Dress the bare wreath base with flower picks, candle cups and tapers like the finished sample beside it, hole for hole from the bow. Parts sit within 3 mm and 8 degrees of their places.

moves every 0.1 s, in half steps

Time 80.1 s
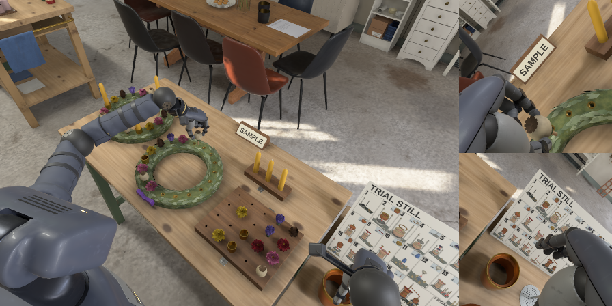C547 R575664306500600500565500576096t515488623i521606624m504606625r487607622l472604602e556646212 L477688448500600500415500448016t515475624i515432625m506455563r490457556l478458551e387665407

L469506582500494500500
L478510559
L486510534502498500500
L494508515
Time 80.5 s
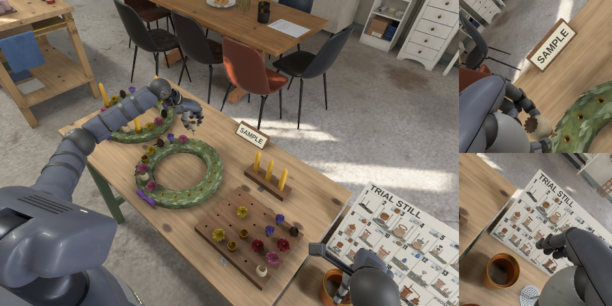C547 R575664306500600500565500576096t515488623i521606624m504606625r487607622l472604602e556646212 L472690461500600500416500446016t515475624i515432625m506455563r490457556l478458551e388664407

hold
hold
hold
hold
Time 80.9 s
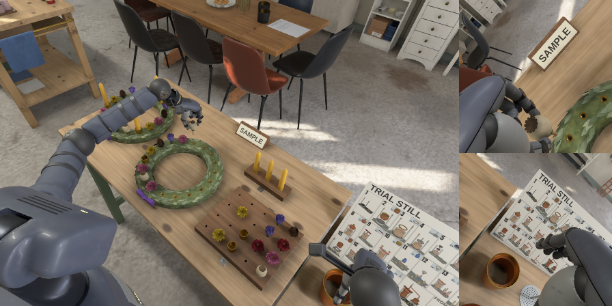C547 R575664306500600500565500576096t515488623i521606624m504606625r487607622l472604602e556646212 L472690462500600500416500445016t515475624i515432625m506455563r490457556l478458551e388664407

L500512500
L500524500
L500542500
L500554500e489514495
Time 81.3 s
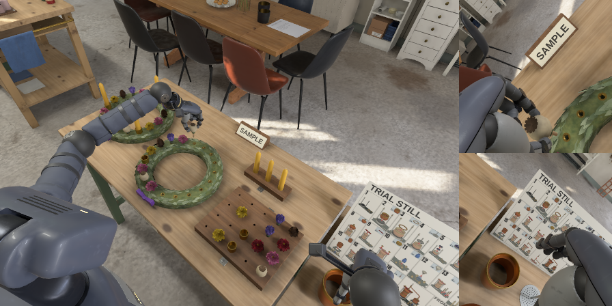C547 R575664306500600500565500576096t515488623i521606624m504606625r487607622l472604602e556646212 L472695462500600500416500445016t515475624i515432625m506455563r490457556l478458551e388666406

L498554498
L498542498
L500532498
L500528500
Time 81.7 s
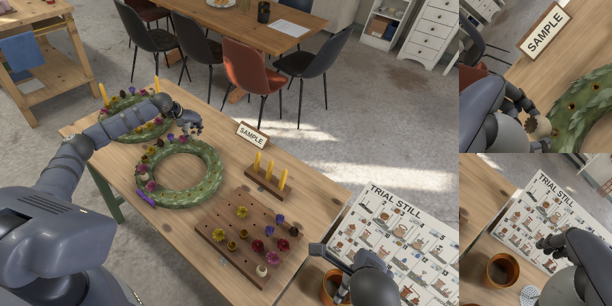C547 R575664306500600500565500576096t515488623i521606624m504606625r487607622l472604602e556646212 L472705461500600500416500445016t515475624i515432625m506455563r490457556l478458551e386669405

L500526500
L500522500
L500512500
L500504500
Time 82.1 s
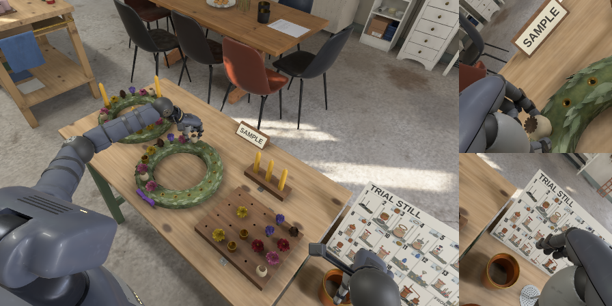C547 R575664306500600500565500576096t515488623i521606624m504606625r487607622l472604602e556646212 L472709462500600500416500445016t515475624i515432625m506455563r490457556l478458551e386671405

hold
hold
L500500500t501496499i501505499
L500498500t500499500i500500501
L500490500t500501500i500498500
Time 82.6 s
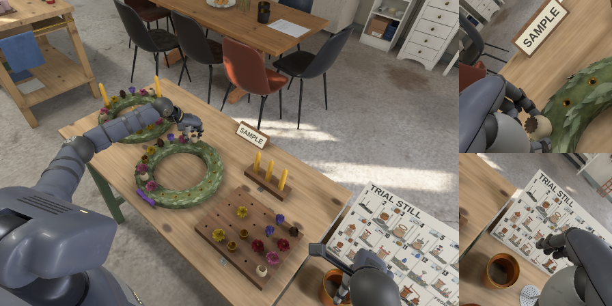C547 R575664306500600500565500576096t515488623i521606624m504606625r487607622l472604602e556646212 L472709462500600500416500445017t515475624i515432626m506455563r490457556l478458551e386671405

L500476498t500503500i500497500
L503456492t500504500i500497499
L510444479500502500500t500506500i500494500m500501503r500501502l500501501
L524452449500504500500t500504500i500495500m500501507r500503503l501503503
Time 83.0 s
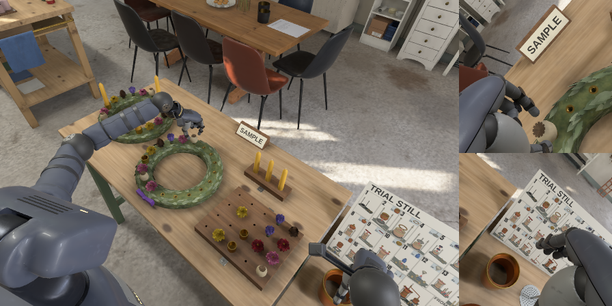C547 R575664306500600500565500576096t515488623i521606624m504606625r487607622l472604602e556646212 L473701459500600500416500446023t515479624i515427626m506455563r490457556l478458551e386668406

L537472419498504500500t500501500i500498500m500502507r500501505l501502505
L544488405498504500500m500500506r500501503
L545494402500506500500m500500505r500499505l500500502
L545498400500508500500r500501505l500500503e512504501
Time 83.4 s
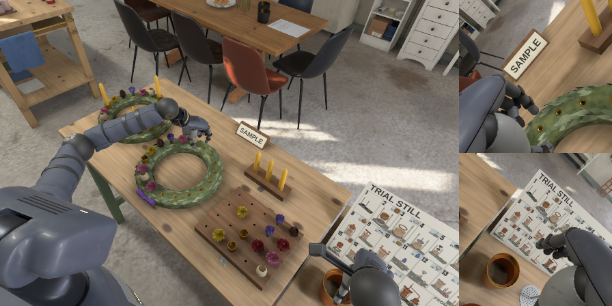C547 R575664306500600500565500576096t515488623i521606624m504606625r487607622l472604602e556646212 L482697441500600500414500449025t515481624i515425626m506457572r490459561l479461556e387669406

L545500400500508500500r500501505
L545500402498508500500m500500501l500500503
L545500402498508500500
L545502402500508500500
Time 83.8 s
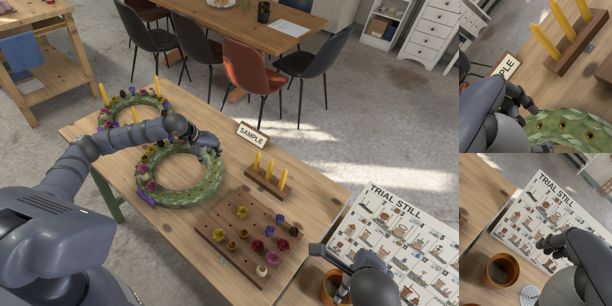C547 R575664306500600500565500576096t515488623i521606624m504606625r487607622l472604602e556646212 L492697420500600500411500454025t515480624i515425626m507457574r490460566l478461559e393671406

L545500400500508500500
L545500400498510500500
L545500402498510500500
L545500402500508500500e564506493
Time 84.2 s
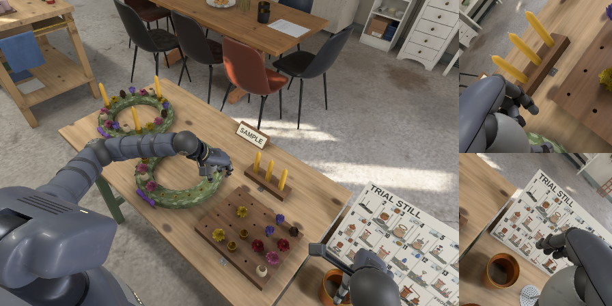C547 R575664306500600500565500576096t515488623i521606624m504606625r487607622l472604602e556646212 L501697399500600500408500460025t515480624i515425626m507457574r490460566l478461559e404674405

L545498402500508500500e565504491
L545498402500508500500e571506486
L545502400500508500500e572506482
L545506402500506500500
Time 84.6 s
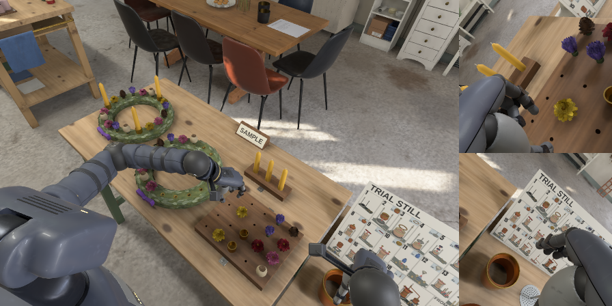C547 R575664306500600500565500576096t515488623i521606624m504606625r487607622l472604602e556646212 L511697378500600500406500465025t515480624i515425626m507457574r490460566l478461559e419675402

L544512405500506498500
L539530413
L532546426500504500500
L521554453
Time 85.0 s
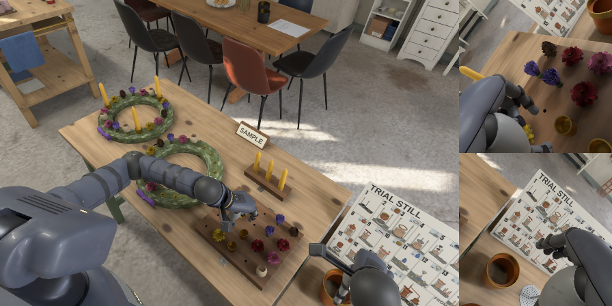C547 R576664305500600500565500576096t515488623i521606624m504606625r487607622l472604602e556646212 L520703360500600500405500468025t515480624i515425626m507457574r490460566l478461559e432679396

L510552479498502500500t500497500i500504500
L501540494t500496500i500505500r500500499l501500500
L498526500t500498500i500503500r499500500
L498514502t500497500i500504499r500500499
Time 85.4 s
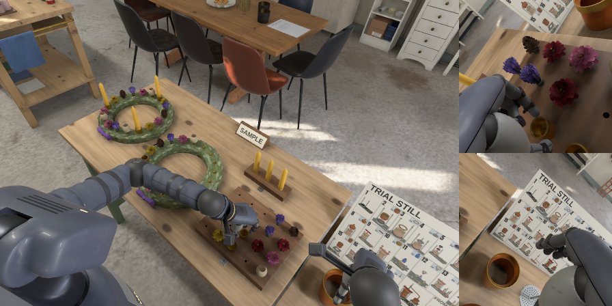C547 R575664306500600500565500576096t515488623i521606624m504606625r487607622l472604602e556646212 L521712357500600499405500469020t515477624i515429626m507457574r490460566l479461559e432683393

Lt500501500i500499500r500500501
L500500500i500499500
Lt500501500l500500501
Lt500496500i500504500
Li500505500r500500499
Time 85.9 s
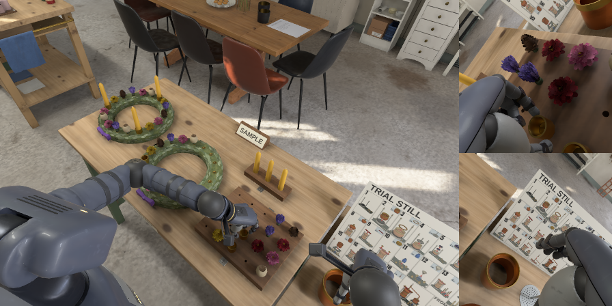C547 R575664306500600500565500576096t515488623i521606624m504606625r487607622l472604602e556646212 L521712357500600499405500469019t515477624i515429625m507457574r490460567l479461560e432684393

Lt500496500i500505500
Lt500496500i500505500
Lt500498500i500503500
Lt501494499i501506498m500500498r500500498l500500498
L500498500t501492498i501508497m500500497r500500497
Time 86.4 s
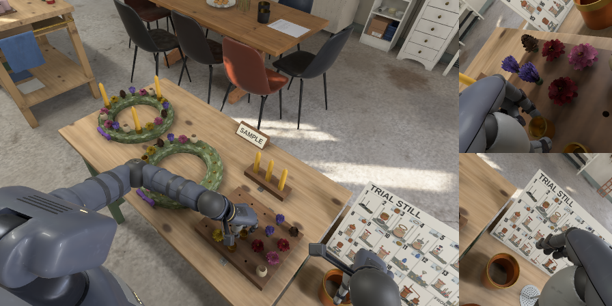C547 R575664306500600500565500576096t515488623i521606624m504606625r487607622l472604602e556646212 L521712357500600500405500469014t515474625i515433626m507457573r490460565l479461559e432684393

L500490500m500500497r500500497l501500497
L500478500t501490498i501509498m500500497r500500497
L500460500t500491498m500500497r500500497l501499497e511474509
L498444502m500500497r500500497
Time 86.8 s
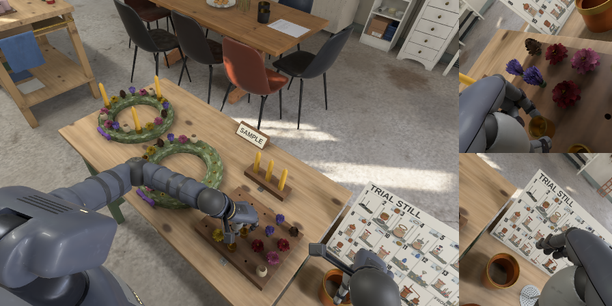C547 R576664306500600500565500576096t515488623i521606624m504606625r487607622l472604602e556646212 L521709357500600500405500469013t515473624i515434625m507457570r490460562l479461557e433681394

L494428515
L487420532m500500497r500499497l500500498
L476432559
L467454582m500500497l500500498
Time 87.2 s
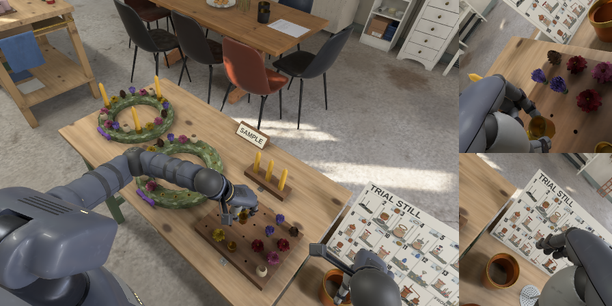C547 R576664305500600500565500576096t515488623i521606624m504606625r487607622l472604602e556646212 L519693363500600500405500469013t515473624i515434625m507457566r490459558l479460553e432673398

L463476599m500499497r500499498l500499498
L461490603
L461498601
L461500601t501491498m500499499r499499499l500499499e428494518
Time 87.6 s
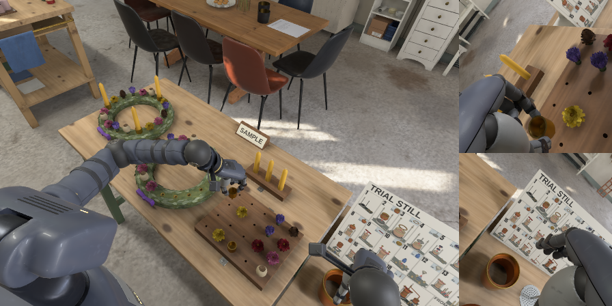C547 R575664306500600500565500576096t515488623i521606624m504606625r487607622l472604602e556646212 L510690385500600499405500469014t515473624i515434625m507456563r490459557l478459552e417672404

L461500601e431488516
L461500603502500500500
L461500603
L461500601
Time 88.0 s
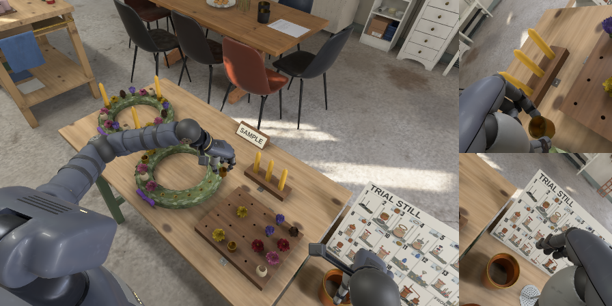C547 R575664306500600500565500576096t515488623i521606624m504606625r487607622l472604602e556646212 L502690406500600500405500469014t515473624i515434625m507455562r490458556l478458551e404670406

L461500601
L461500601
L461500601
L461500601
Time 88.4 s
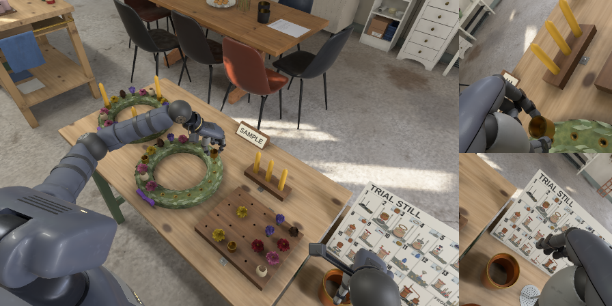C547 R575664306500600500565500576096t515488623i521606624m504606625r487607622l472604602e556646212 L493690428500600500405500469014t515473624i515434625m507455562r490458556l478458551e397668407

L461500601
L463502597
L467504586
L472506572
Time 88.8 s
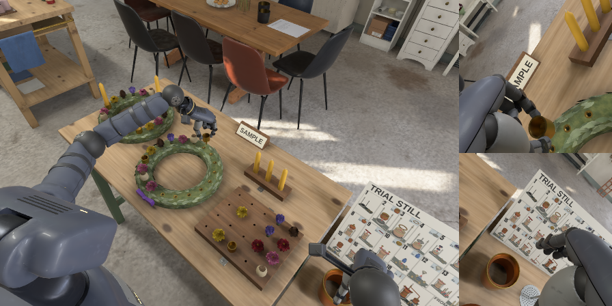C547 R575664306500600500565500576096t515488623i521606624m504606625r487607622l472604602e556646212 L485690448500600500405500469014t515473624i515434625m507455562r490458556l478458551e396667407

L481508548
L489510527
hold
hold
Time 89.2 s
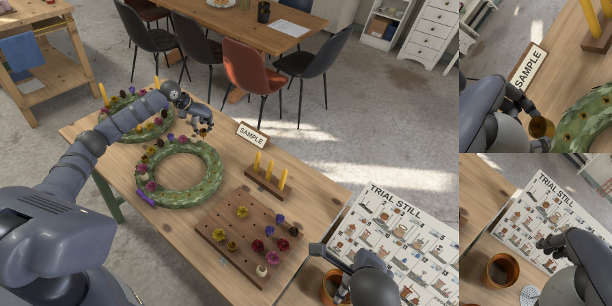C547 R575664306500600500565500576096t515488623i521606624m504606625r487607622l472604602e556646212 L482692456500600500405500469014t515473624i515434625m507455562r490458556l478458551e397666407

hold
L500500500
L500502500
L500510500
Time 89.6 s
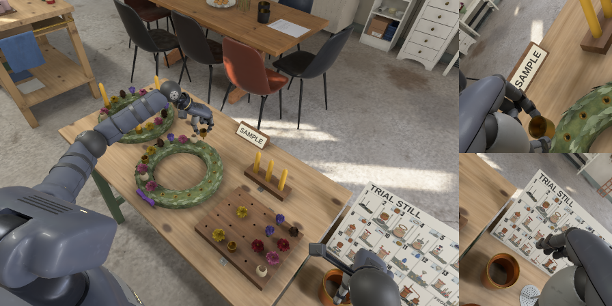C547 R575664306500600500565500576096t515488623i521606624m504606625r487607622l472604602e556646212 L483693456500600500405500469014t515473624i515434625m507455562r490458556l478458551e397666407

L500522500
L500542500e492512497
L500554500
L500552500
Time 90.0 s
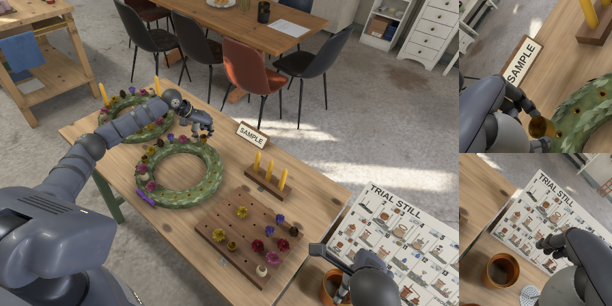C547 R575664306500600500565500576096t515488623i521606624m504606625r487607622l472604602e556646212 L483702456500600500405500469014t515473624i515434625m507455562r490458556l478458551e396669406

L500540500
L500534500
L500528500
L500524500
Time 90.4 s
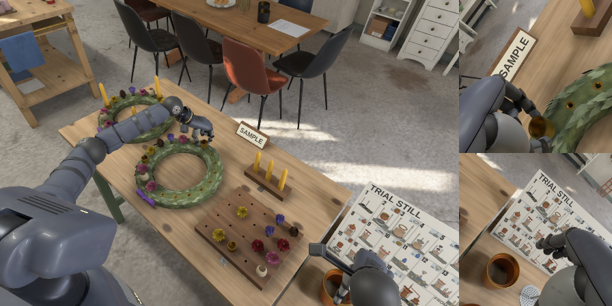C547 R575664306500600500565500576096t515488623i521606624m504606625r487607622l472604602e556646212 L483709456500600500405500469014t515473624i515434625m507455562r490458556l478458551e395672405

L500520500
L500512500
hold
hold
Lt500495499i500504499
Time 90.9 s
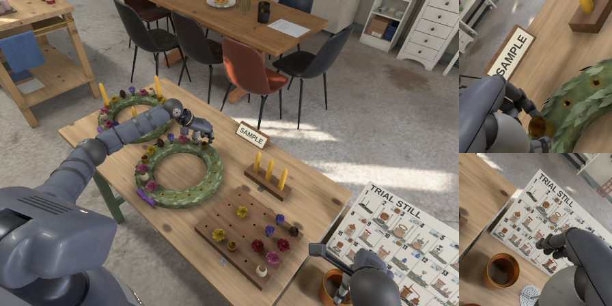C547 R575664306500600500565500576096t515488623i521606624m504606625r487607622l472604602e556646212 L483711456500600500405500469014t515473624i515434625m507455562r490458556l478458551e395674405

L498498500t500501500i500501500
L498488500t500502500i500499500
L500474498t500503500i500498500
L507452487500502500500t500503500i500496500
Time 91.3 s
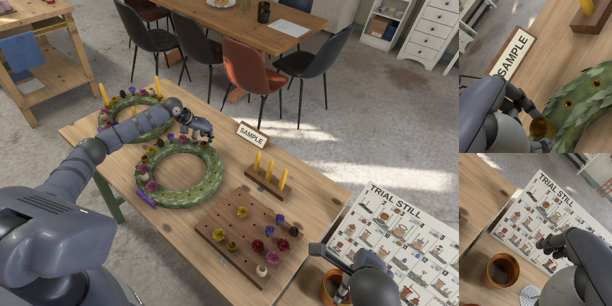C547 R575664306500600500565500576096t515488623i521606624m504606625r487607622l472604602e556646212 L483709456500600500405500469017t515476624i515432625m507455562r490458556l478458551e395673405

L515438468500504500500t500507500i500492500m500501503r500501502l500501501
L528444441500506500500m500501506r500502506l501502505
L541462415500506500500r500501505l500501503
L547482400500508500500i500498500m500500506l501501505e506500499
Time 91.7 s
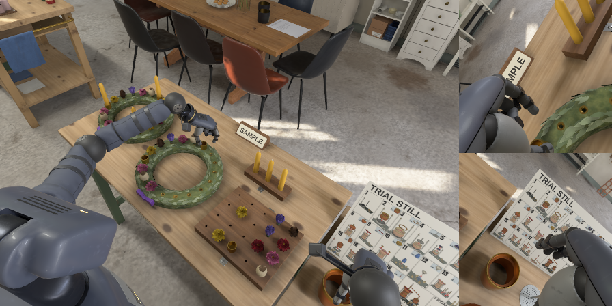C547 R575664306500600500565500576096t515488623i521606624m504606625r487607622l472604602e556646212 L488698444500600500404500473027t515482624i515425625m507456568r490460561l478460555e396670406

L549494396500510500500m499500506r500500502l501501504e512504499
L549498396498512500500r500500502e520508498
L549500396498512500500r500500502l500501502e530512497
L549500396498512500500m500500501r500500502l500500502e534510496
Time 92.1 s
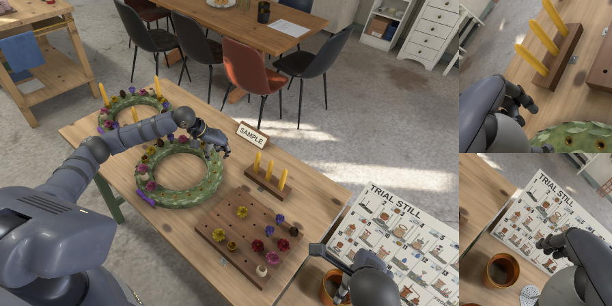C547 R575664306500600500565500576096t515488623i521606624m504606625r487607622l472604602e556646212 L499697422500600500402500480028t515483624i515424625m506456573r490460563l479461558e400672406

L549500396500512500500r500500502l500500501
L549500396500510500500r500500502
L549502396500510500500m500500501
L549504398500510500500r500500501
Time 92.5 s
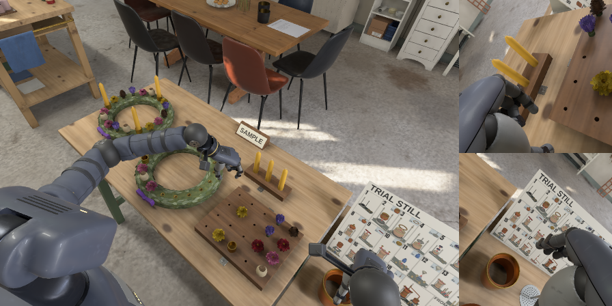C547 R575664306500600500565500576096t515488623i521606624m504606625r487607622l472604602e556646212 L509697400500600500401500488028t515483624i515424625m506456574r490460565l478461559e410674404

L547510398500510500500
L544526405498508500500
L537546419498506500500
L522556449
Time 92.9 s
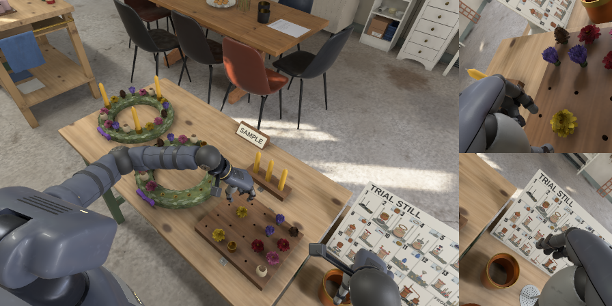C547 R576664305500600500565500576096t515488623i521606624m504606625r487607622l472604602e556646212 L519703380499600500400499494028t515483624i515424625m506456574r490460566l478461559e421678400

L510556479500502498500t500497500i500503500
L502546496t500495500i500504500m500500499
L498530500t500498500i500503500m500501500e492508499
L498514502t500496500i500504500m500500499
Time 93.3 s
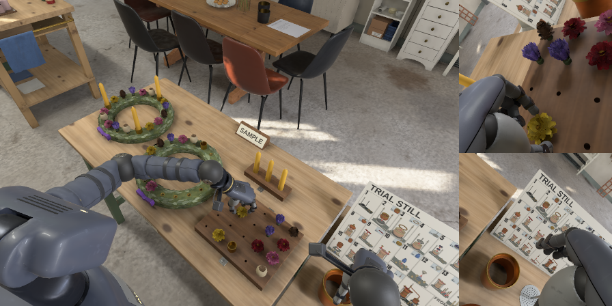C547 R575664306500600500565500576096t515488623i521606624m504606625r487607622l472604602e556646212 L520712377500600500400500495023t515479624i515427625m506457574r490460566l478461559e421683398

Lt500501500i499500500m500500501
L500500500t500501500i500499500
Li500499500m500500501
Lt500496500i500505500
Lt500495500
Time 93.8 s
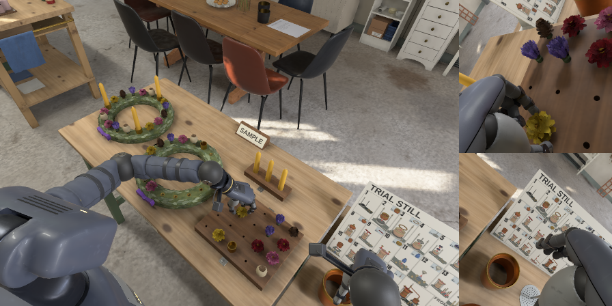C547 R575664306500600500565500576096t515488623i521606624m504606625r487607622l472604602e556646212 L520713377500600500400500495023t515480624i515427626m506457574r490460566l478461559e421683399

Lt500495500i500506500
Lt500499500i500502500
Lt501495499i501506499m500500499r500500499l500500499
Lt501491498i501510498m500500497r500500497l501500497
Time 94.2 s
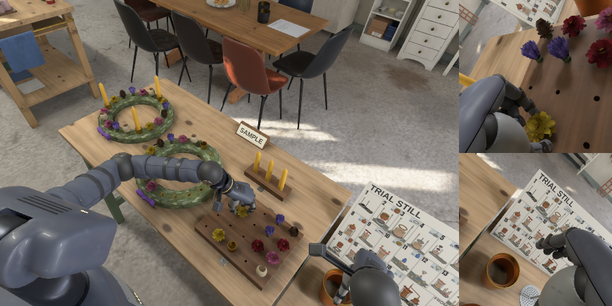C547 R575664306500600500565500576096t515488623i521606624m504606625r487607622l472604602e556646212 L520713377500600500400500495019t515477625i515430626m506457574r490460566l478461559e421683399

L500498500
L500488500t501491498i501510497m500500497r500500497l501499497
L500476500m500500497r500500497l501499498
L500458500m500500497l500500498
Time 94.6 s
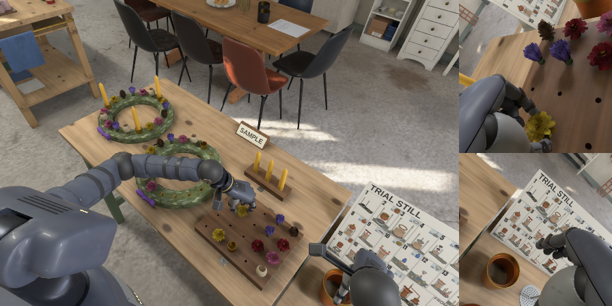C547 R575664306500600500565500576096t515488623i521606624m504606625r487607622l472604602e556646212 L520711377500600500400500495017t515476624i515431625m506457571r490460562l479460556e421681399

L498444502i501509498m500500497r500500497l500500498
L492426517
L484418538m500500497r500499497l500499498
L471434566
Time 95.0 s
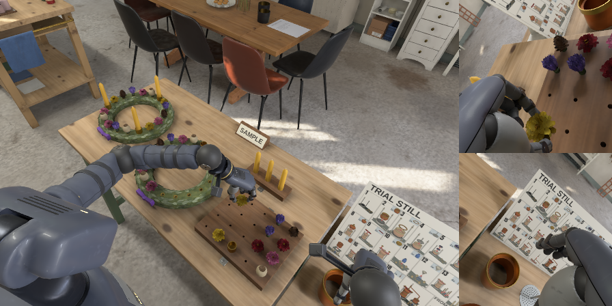C547 R576664305500600500565500576096t515488623i521606624m504606625r487607622l472604602e556646212 L519696381501600500400501495018t515476624i515431625m506457567r490460559l479460553e421674402

L462460589m500500497r500499498l500499498
L457482601
L457492603
L455498604m500499499r500499499l500499499
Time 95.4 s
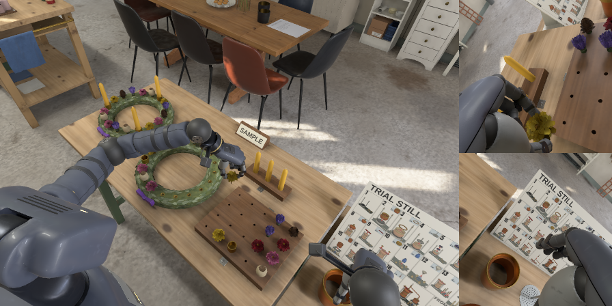C547 R575664306500600500565500576096t515488623i521606624m504606625r487607622l472604602e556646212 L510690401500600500400500495018t515476624i515431625m506457564r490459557l478459552e412671405

L455500604
L457500603
L457502603
L455502604e477482507
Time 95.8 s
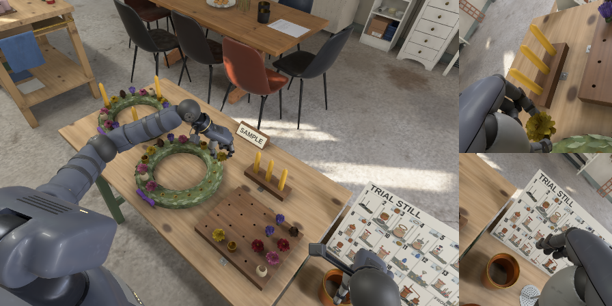C547 R575664306500600500565500576096t515488623i521606624m504606625r487607622l472604602e556646212 L502690420500600499400500495018t515476624i515431625m506456563r490458556l478458551e404669406

L457502601
L462504591
L468508574
L480510551
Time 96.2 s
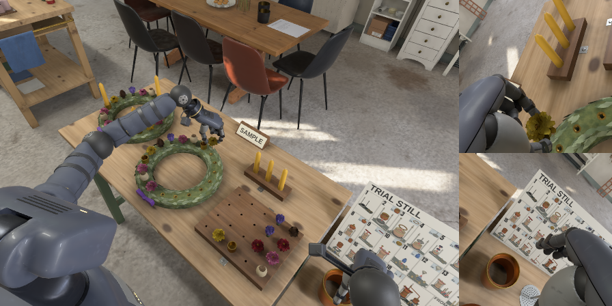C547 R575664306500600500565500576096t515488623i521606624m504606625r487607622l472604602e556646212 L492691442500600499400500495018t515476624i515431625m506456563r490458556l478458551e402667407

L489510529
L495506511
L498502502
hold
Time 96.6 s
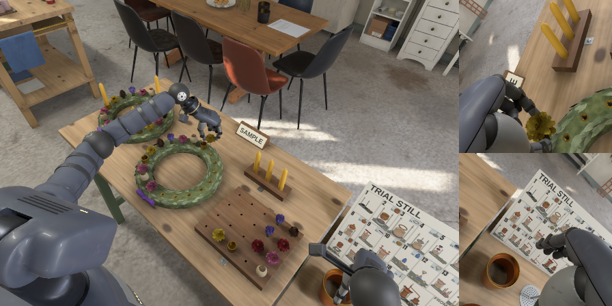C547 R575664306500600500565500576096t515488623i521606624m504606625r487607622l472604602e556646212 L490693446500600500400500495018t515476624i515431625m506456563r490458556l478458551e402667407

hold
L500510500
L500524500
L500544500
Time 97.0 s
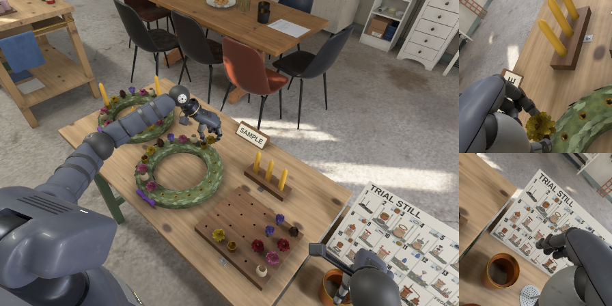C547 R575664306500600500565500576096t515488623i521606624m504606625r487607622l472604602e556646212 L490696446500600500400500495018t515476624i515431625m506456563r490458556l478458551e402668407

L500556500
L500552500
L500540500
L500532498
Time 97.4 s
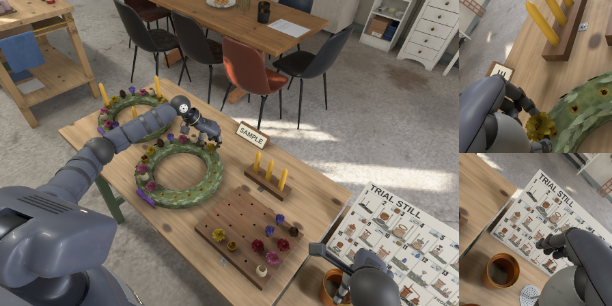C547 R575664306500600500565500576096t515488623i521606624m504606625r487607622l472604602e556646212 L490706446500600500400500495018t515476624i515431625m506456563r490458556l478458551e402672405

L500530498
L500526500
L500520500
L500510500
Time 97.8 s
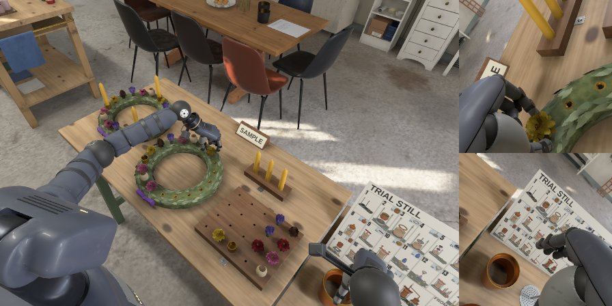C547 R575664306500600500565500576096t515488623i521606624m504606625r487607622l472604602e556646212 L491711446500600500400500495018t515476624i515431625m506456563r490458556l478458551e401675405

L500504500
hold
hold
L500500500t500495499i500504499
L500496500t500501500i500501500
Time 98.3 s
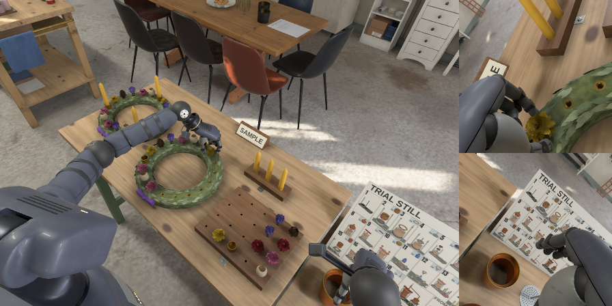C547 R575664306500600500565500576096t515488623i521606624m504606625r487607622l472604602e556646212 L491711446500600500400500495019t515477624i515431625m506456563r490458556l478458551e401675405

L500488500t500501500i500498500
L500474498t500503500i500497500
L505454491t500503500i500496500
L514438480t500504500i500496500m500501503r500501502l500501501
